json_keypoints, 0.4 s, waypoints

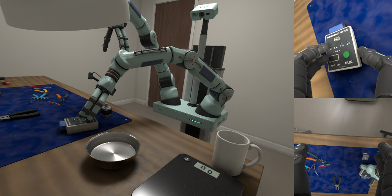R 616 -226 304, 0 0 -100, 0 100 0, 152, tips 0 -92 177, 15 90 178, -15 90 178. L 906 -18 44, 67 3 -74, -36 -86 -36, 65, tips 0 44 177, 15 -41 178, -15 -46 178. Camera 1200 542 291, -73 -63 -26, -66 75 7
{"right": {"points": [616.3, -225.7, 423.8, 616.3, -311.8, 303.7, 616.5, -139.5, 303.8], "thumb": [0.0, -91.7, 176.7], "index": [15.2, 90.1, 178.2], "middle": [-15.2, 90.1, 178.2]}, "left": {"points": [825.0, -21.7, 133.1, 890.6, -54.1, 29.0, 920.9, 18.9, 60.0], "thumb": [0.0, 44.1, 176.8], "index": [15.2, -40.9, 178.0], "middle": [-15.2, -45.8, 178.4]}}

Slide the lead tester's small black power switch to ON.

{"right": {"points": [616.1, -226.1, 423.9, 616.1, -312.1, 303.8, 616.3, -139.8, 304.0]}, "left": {"points": [822.9, -34.1, 126.8, 898.1, -41.3, 31.2, 912.9, -6.1, 49.6], "thumb": [0.0, 15.9, 168.8], "index": [15.2, -20.9, 173.0], "middle": [-15.2, -21.4, 172.9]}}
